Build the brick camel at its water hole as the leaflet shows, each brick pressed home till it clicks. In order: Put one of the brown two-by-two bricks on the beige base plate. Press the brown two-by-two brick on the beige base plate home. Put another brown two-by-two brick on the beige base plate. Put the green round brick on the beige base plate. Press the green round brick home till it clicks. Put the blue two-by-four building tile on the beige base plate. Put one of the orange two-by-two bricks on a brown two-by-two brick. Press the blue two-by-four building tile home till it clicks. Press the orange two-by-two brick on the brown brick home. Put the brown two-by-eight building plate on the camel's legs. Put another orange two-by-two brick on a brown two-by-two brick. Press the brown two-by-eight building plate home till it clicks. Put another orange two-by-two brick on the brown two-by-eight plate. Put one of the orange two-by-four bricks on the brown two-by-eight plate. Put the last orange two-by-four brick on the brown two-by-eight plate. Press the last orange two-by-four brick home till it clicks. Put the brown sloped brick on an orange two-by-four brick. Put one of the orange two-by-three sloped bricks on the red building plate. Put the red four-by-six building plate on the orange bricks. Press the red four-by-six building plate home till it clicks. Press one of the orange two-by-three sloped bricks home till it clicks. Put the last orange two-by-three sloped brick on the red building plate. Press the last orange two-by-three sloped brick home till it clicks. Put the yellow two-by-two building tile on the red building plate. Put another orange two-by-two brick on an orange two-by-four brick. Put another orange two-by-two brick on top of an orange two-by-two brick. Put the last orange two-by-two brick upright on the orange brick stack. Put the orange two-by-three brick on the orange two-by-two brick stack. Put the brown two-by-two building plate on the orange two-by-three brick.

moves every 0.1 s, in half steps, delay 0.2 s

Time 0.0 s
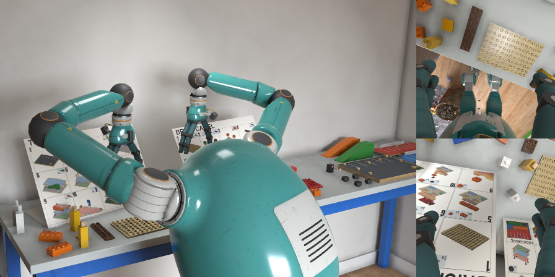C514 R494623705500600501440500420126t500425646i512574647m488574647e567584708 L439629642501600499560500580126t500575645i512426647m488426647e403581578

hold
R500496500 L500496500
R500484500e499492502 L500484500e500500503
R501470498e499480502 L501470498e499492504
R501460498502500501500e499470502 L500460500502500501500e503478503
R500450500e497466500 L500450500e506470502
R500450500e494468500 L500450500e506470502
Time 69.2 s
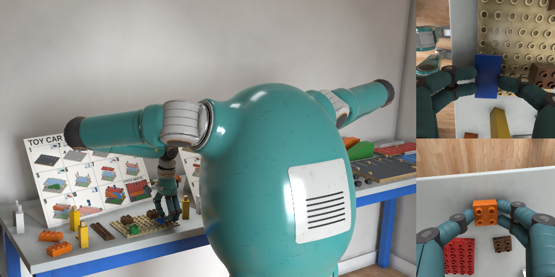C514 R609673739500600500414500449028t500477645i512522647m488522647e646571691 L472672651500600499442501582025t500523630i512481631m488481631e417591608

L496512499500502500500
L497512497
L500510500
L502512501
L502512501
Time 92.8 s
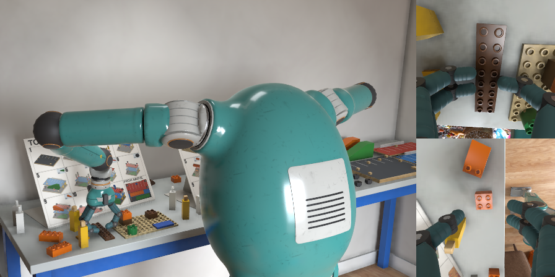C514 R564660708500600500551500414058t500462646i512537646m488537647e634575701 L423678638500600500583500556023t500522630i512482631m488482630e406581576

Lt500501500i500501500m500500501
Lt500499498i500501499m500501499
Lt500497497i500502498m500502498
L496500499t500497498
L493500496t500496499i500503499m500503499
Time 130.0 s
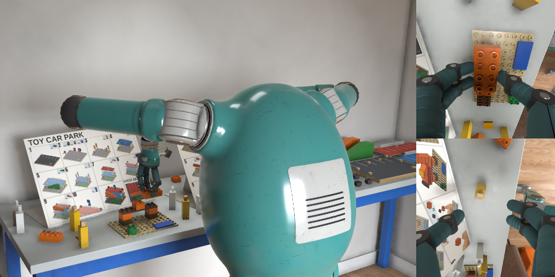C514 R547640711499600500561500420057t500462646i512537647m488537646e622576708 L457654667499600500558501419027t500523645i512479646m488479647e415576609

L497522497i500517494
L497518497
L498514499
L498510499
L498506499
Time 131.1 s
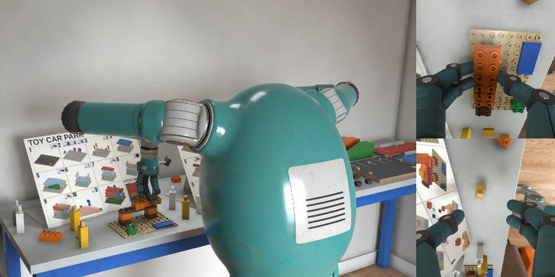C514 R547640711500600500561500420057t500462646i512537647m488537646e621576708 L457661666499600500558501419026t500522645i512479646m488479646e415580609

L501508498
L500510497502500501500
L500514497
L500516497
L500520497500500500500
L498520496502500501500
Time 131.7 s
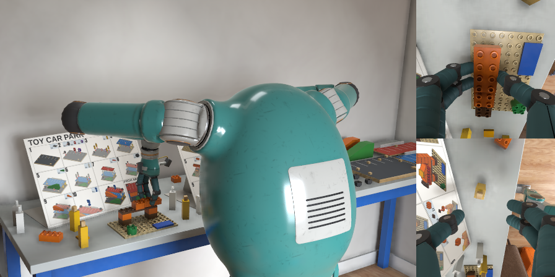C514 R547640711499600500561500420057t500462646i512537647m488537646e621576708 L457662666498600502558502419026t500522645i512479646m488479646e415580609

L498520496
L498524496
L498528496500500500500
L500530494
L498528493499500502500
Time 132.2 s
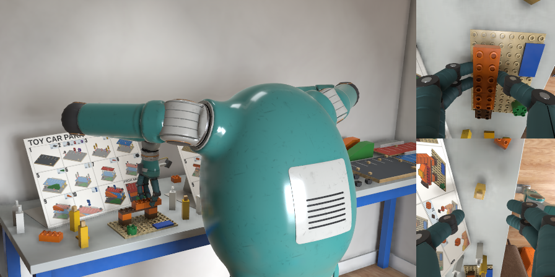C514 R547640710499600500561500420057t500462646i512537647m488537646e621576708 L457663666498600504558504419025t500521644i512479646m488479645e415581608

hold
hold
L498508499494500498500t500489497i500509498m500509498
L499496502493500496500t500501500i500501500m500501500
L500494503t500501500i500499500m500499500
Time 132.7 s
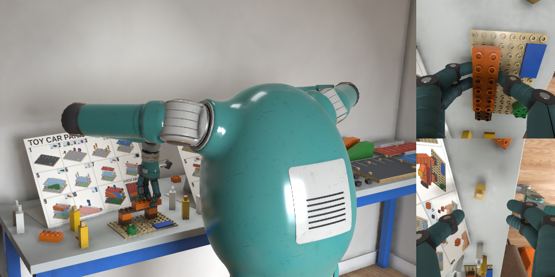C514 R547640710500600500561500420057t500462646i512537647m488537646e621576708 L457663666498600502558503418026t500522645i512478646m488478646e415581608

L502492501498500499500t500502500i500497500m500497500
L501480498t500502499i500496500m500496500
L497466497500496500500t500508500i500491500m500492500
L479450487500482500500t500513500i500488500m500488500
L458444472500464500500t500511501m500490501
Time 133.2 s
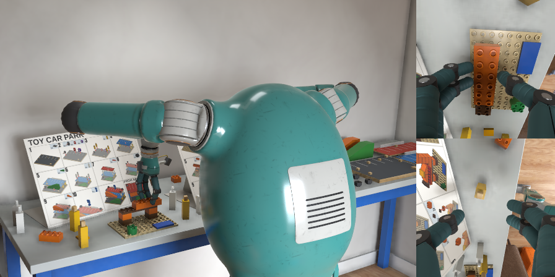C514 R547640711499600500561501420057t500462646i512537647m488537646e622576708 L456657666499600501560501420039t500528645i512472646m488472646e415579608

L439452458500448500500
L426468452498434499500i500497500m500497500e475466425
L423482449500428497500m500498500
L426490452501428498500t500501500
L430496453500428500500
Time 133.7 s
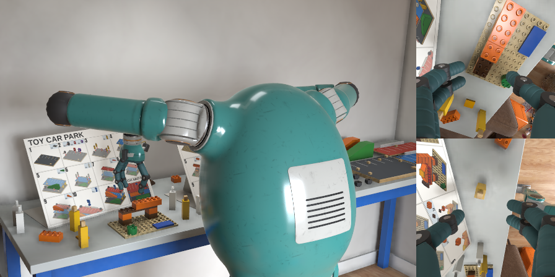C514 R546640711499600500561501420057t500462646i512537647m488537646e622576708 L440647655499600500591501459056t500537646i512464646m488464646e408569590

L432498457500426500500
L433500458500426500500
L434500457500428500500
L434502457500428500500
L434504457500428500500e502482454
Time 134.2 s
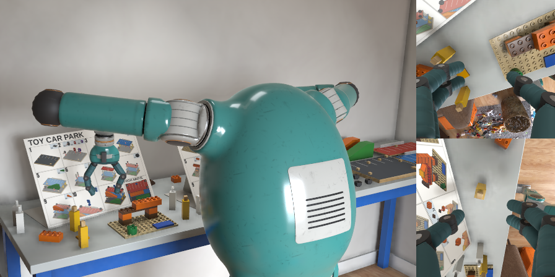C514 R547640711499600500561500420057t500462646i512537647m488537646e622576708 L421646643499600500596501527057t500538645i512464646m488463647e406566573

L432506457500428500500
L430510456501428498500
L429516454501426498500
L428526451500428500500
L434542457500434500500
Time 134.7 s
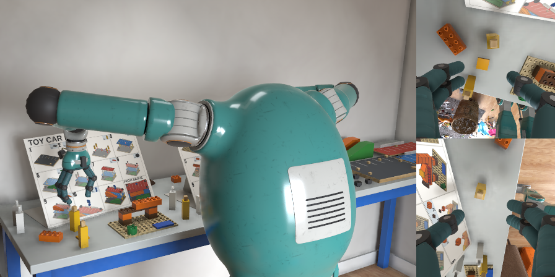C514 R547640711499600500561501420057t500462646i512537647m488537646e622576708 L402648631500600500556500583057t500538645i512464646m488463647e407563561

L445554463500442500500
L466552478502458501500
L485540493500474503500
L496522499499488502500
hold
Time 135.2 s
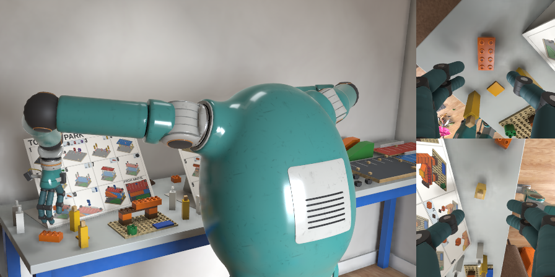C514 R547640711499600500561500420057t500462646i512537647m488537646e622576708 L390661623499600500511500599057t500538645i512464646m488463647e407567559

hold
hold
L500516500t500495500i500505500m500505500
L500532503501502498500
L500544503t500495500m500505500
L499548502t500495500i500504500m500505500
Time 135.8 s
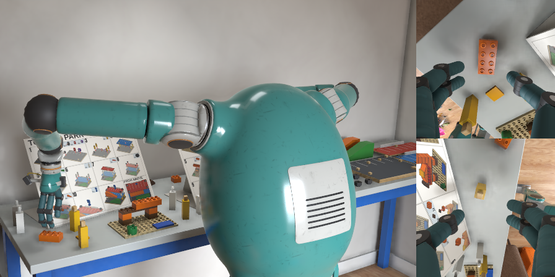C514 R547640711499600500561500420057t500462646i512537647m488537646e621576708 L390664623500600500510500599054t500536646i512465646m488465647e407569560

L499542502t500495500i500504500m500505500e498516514
L499530502t500495500i500504500m500505500e499508510
L500514500t500495500i500504500m500505500
Lt500495500i500504500m500505500
L500500500t500495500i500504500m500505500
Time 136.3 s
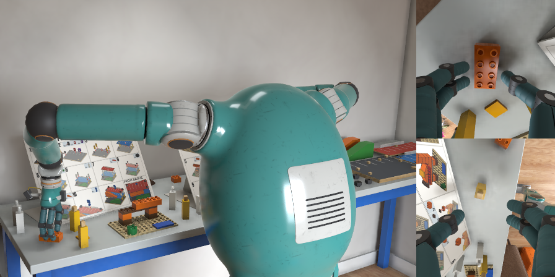C514 R547640711499600500561500420057t500462646i512537647m488537646e622576708 L390674623500600500511500599040t500529646i512471646m488472647e406573564

Lt500495500i500504500m500505500
Lt500495500i500504500m500505500
Lt500499500i500504501m500501500
Li500501501
Lt500496499i500501500m500504499
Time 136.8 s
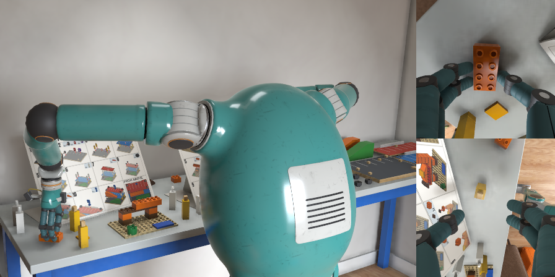C514 R547640711499600500561500420057t500462646i512537647m488537646e622576708 L390674623500600500511500599029t500523646i512477647m488477647e406573564

Lt500492498i500503499m500506499
Lt500493498
L500498500t500493498i500504499
L500484500m500506498
L500466500i500504498
L500442500502490501500
L504422501500478500500
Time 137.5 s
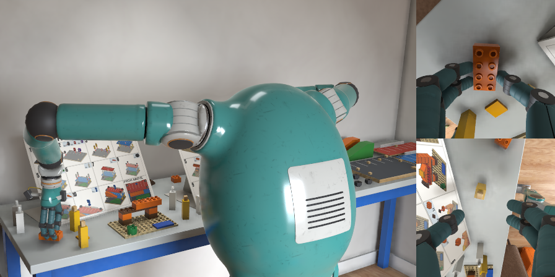C514 R546640711500600500561500420057t500462646i512537647m488537646e621576708 L390669623500600500510500600028t500522646i512477647m488478647e407571562

L516416509500466500500
L533422520501456498500
L558444534501450498500
L577470545498446499500
L585490552498448499500e493506544
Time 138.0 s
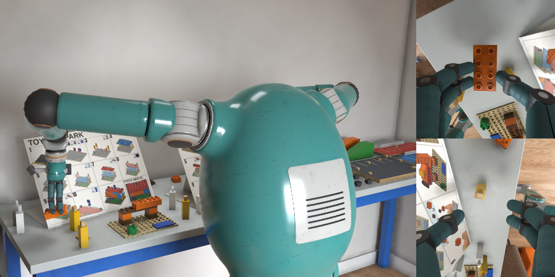C514 R547640711500600500561500420057t500462646i512537647m488537646e621576708 L400650629500600501472499596026t500521646i512479645m488477647e408563559

L585498555500452500500i500500501m500507498e494508550
L586500553501464498500e495512554
L587500552501478498500
L587502552
L586502553
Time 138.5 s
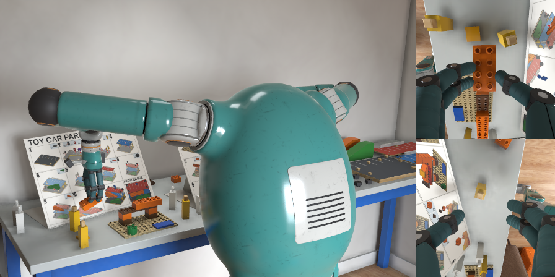C514 R547640711500600500561500420057t500462646i512537647m488537646e621576708 L421649642500600500443500582026t500521646i512479646m488477647e406566573

L582504549
L573508544
L546518529
L518526513e506510524
L506518502
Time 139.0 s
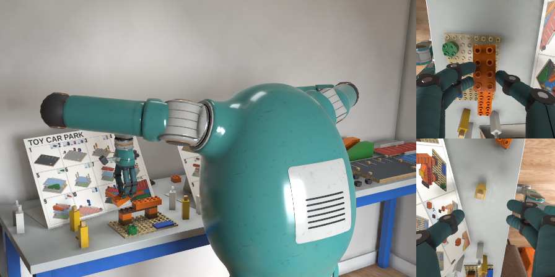C514 R547640711500600500561500420057t500462646i512537647m488537646e621576708 L441652654500600500442500582026t500521646i512479646m488477647e408572590

L500506500
hold
hold
L500496503492502506500
L500494506481504513500
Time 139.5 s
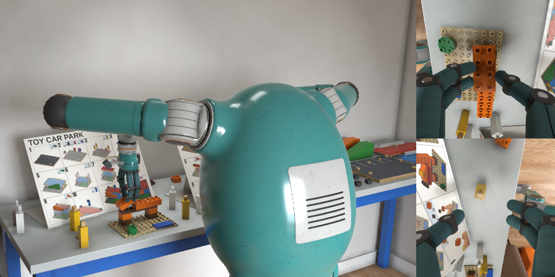C514 R547640711500600500561500420057t500462646i512537647m488537646e621576708 L441654654499600500442500582026t500521646i512479646m488477647e408572591

L501498508472506518500
L502504507465508522500
L502504507466508524500
L502504507472506521500
L500502503482504511500
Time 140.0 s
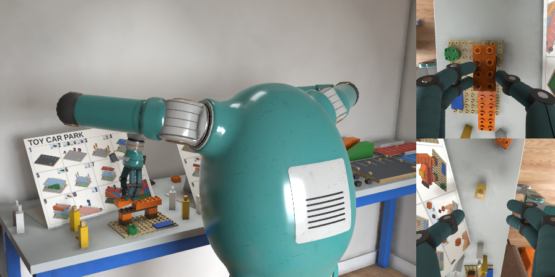C514 R547640711500600500561500420057t500462646i512537647m488537646e621576708 L441654655482595475446512584026t500521646i512479646m488477647e415574609

hold
hold
hold
L500508503
L500516503
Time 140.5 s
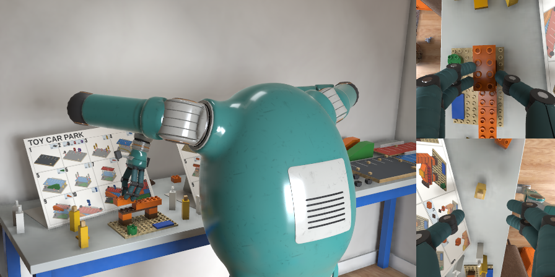C514 R546640711499600500561500420057t500462646i512537647m488537646e621576708 L441654656477592468447516584026t500521646i512479646m488477647e418574614

L502522501
L502522501
L503518503
L503514503
L502508501
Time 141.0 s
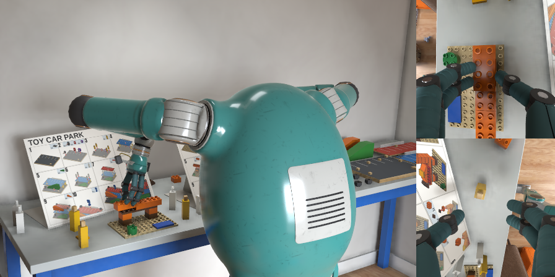C514 R547640711500600500561500420057t500462646i512537647m488537646e621576708 L441659656477592468447516584026t500521646i512479646m488477647e419577615

L500504500
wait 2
Lt500496499i500501500m500505499
Lt500499500m500502500
Lt500501500i500499500m500499500
Lt500502500i500498500m500498500
Lt500504500i500496500m500497500
Lt500505500i500495500m500496500
Lt500513500i500486500m500489499
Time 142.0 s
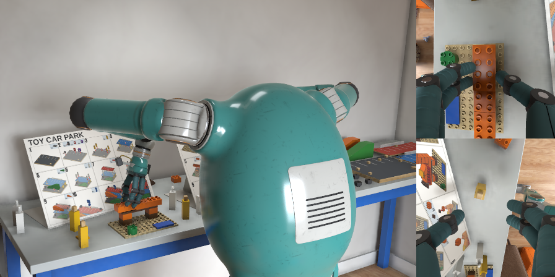C514 R547640711500600500561500420057t500462646i512537647m488537646e621576708 L441660656477592468447516584030t500523646i512478646m488475647e419578615

Lt500513500i500486500m500489499
Li500490501
Lt500505500i500496500m500496500
Li500499500
hold
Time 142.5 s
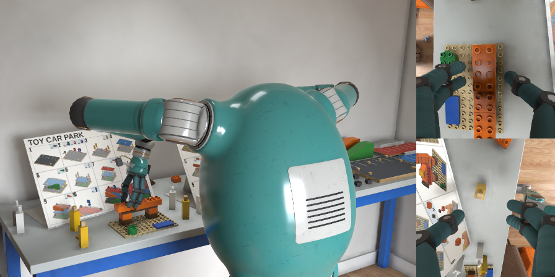C514 R547640711499600500561500420057t500462646i512537647m488537646e621576708 L441660656477592468447516584056t500537646i512464647m488464646e419578615

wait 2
L500498500
L498488499
L497478497501500498500
L492472493513500490500
L486472488526502483500
L483474483534502476500
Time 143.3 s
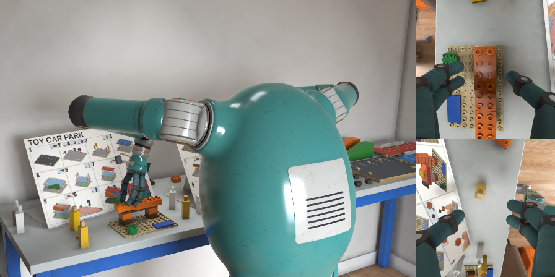C514 R547640711499600500561500420057t500462646i512537647m488537646e622576708 L441656656480594472448514584058t500538646i512463646m488463647e416575611

L483478483533500473500
L485480484527500478500
L488486490520500486500
L494492495
L497498497
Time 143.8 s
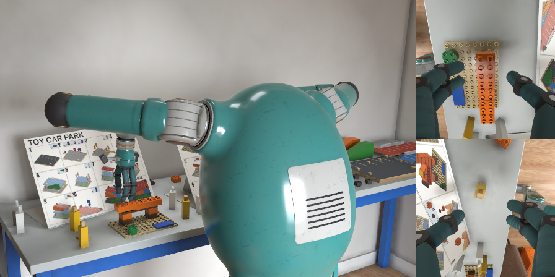C514 R547640711499600500561500420057t500462646i512537647m488537646e622576708 L437650652499600499449500586058t500538646i512463646m488463647e408571588

hold
hold
R500500500
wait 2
L502502501t500491500i500508500m500508500
L502504504501500498500t500488500i500512500m500512500
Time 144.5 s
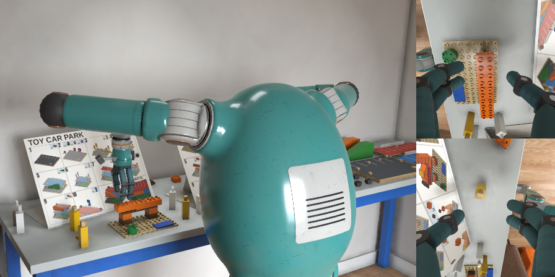C514 R547640711499600500561500420057t500462646i512537647m488537646e622576708 L437650652499600500449500586057t500538646i512463646m488463647e408570587

L502506507t500488500i500512500m500512500
L505506510t500487500i500512500m500512500
L506508511t500489500i500512500m500512500
L505510512t500497499i500502500m500502500
L505510512t500494498i500505499m500505499
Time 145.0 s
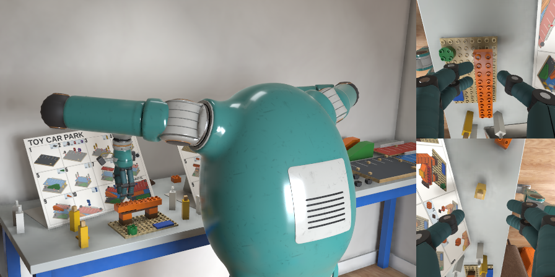C514 R547640711500600500561500420057t500462646i512537647m488537646e622576708 L438651654500600500449500586025t500520646i512479647m488479647e408572589

L505510512t500499500i500501500m500501500
L506508511t500495499i500504499m500504499
L505508510t500495499i500504499m500504499
L502506507t500501500i500500501m500501500
L502504504t500498500i500502500m500502500
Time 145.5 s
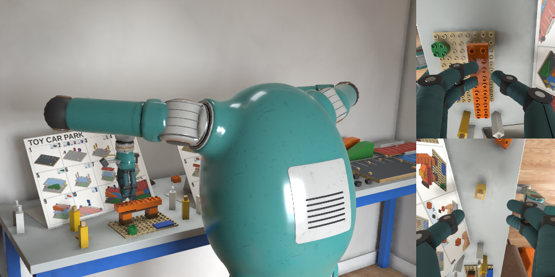C514 R547640711500600500561500420057t500462646i512537647m488537646e622576708 L439654657500600500449500586014t500515644i512484646m488483646e409574592

L502504501t500502501i500501501m500501501e500496506
L502506501t500499500i500501499m500501500
L502506501t500502501i500499500m500499500
L500506500t500501501i500500501m500501500
L498510499i500500501
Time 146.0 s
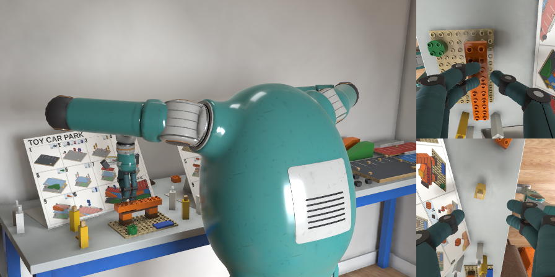C514 R547640711499600500561500420057t500462646i512537647m488537646e622576708 L440656658500600500449500586014t500515645i512485646m488484646e409574594

L500510500m500501500
L500508500
L500510497m500499501
L500512497i500499500m500498501
L500514497498500499500
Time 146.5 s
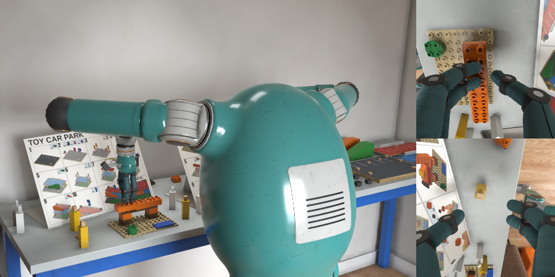C514 R547640711499600500561500420057t500462646i512537647m488537646e622576708 L439657658500600500449500586012t500516646i512486646m488487646e409575594

L498518496m500496502
L498518496
L498520496m500495502
L498522496i500497502m500494503
L500524494m500492504
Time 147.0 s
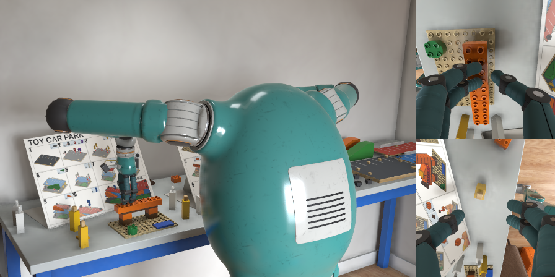C514 R547640711499600500561500420057t500462646i512537647m488537646e622576708 L440658658501600500449500586011t500516646i512488645m488489645e409576594

L498526493i500495503m500491504
L498528493i500494503m500490504
L498524496m500489505
L498506499i500493504m500488505
L499488502i500492504m500487505
L500480500m500487505
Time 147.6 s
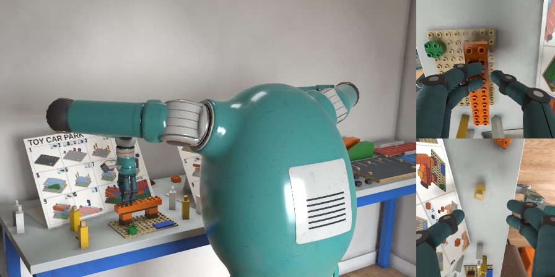C514 R547640710500600500561500420057t500462646i512537647m488537646e621576708 L439658658501600499449501586012t500516646i512487646m488488646e409576594

L500480500i500498501
L500488500i500503499m500503499
L500496500i500504498m500507497
Lm500508497
hold
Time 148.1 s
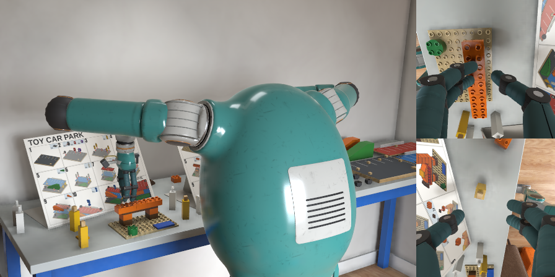C514 R547640711499600500561501420057t500462646i512537647m488537646e622576708 L439654658501600500449500586016t500516646i512484647m488482648e409574593

L500498500t500504500i500497500m500499499
L501484498t500512500i500489500m500489500
L505468497t500520500i500481500m500481500
L533460486t500518500i500482500m500482500
L565462474
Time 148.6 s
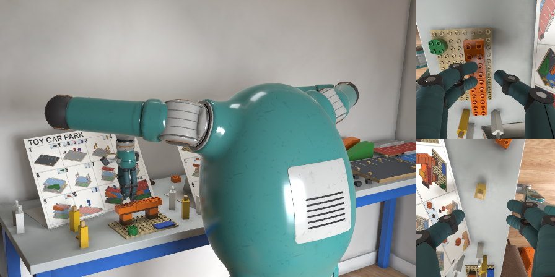C514 R547640711499600500561500420057t500462646i512537647m488537646e622576708 L441649657500600500449500586041t500530646i512472647m488472647e409572593

L588474465e504484514
L596486462502500501500e508490525
L595494460
L588498462
L569500472
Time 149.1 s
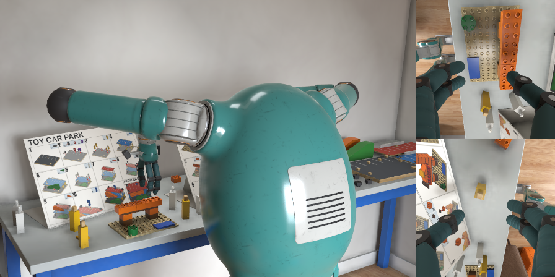C514 R547640711499600500561500420057t500462646i512537647m488537646e622576708 L462644648499600501449499586057t500538646i512464647m488464647e410569597

L545500481
L522500490
L507500498
hold
hold
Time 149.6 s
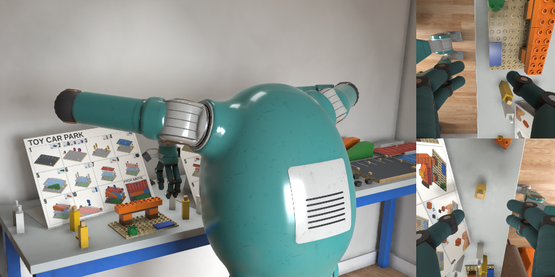C514 R547640711499600500561500420057t500462646i512537647m488537646e622576708 L473644644500600501449499586057t500538646i512464647m488464647e412571603

hold
B502496495
B506490485
B510484474
B513477466
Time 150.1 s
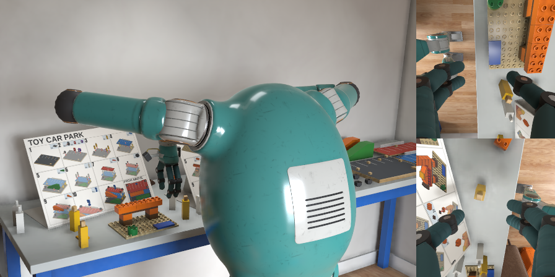C514 R550640712500600500559501419057t500462646i512537647m488537646e625576709 L475644647500600501451499587057t500538646i512464647m488464647e413571608

B515472459
B517468453
B518466449
B519466448
B518467450
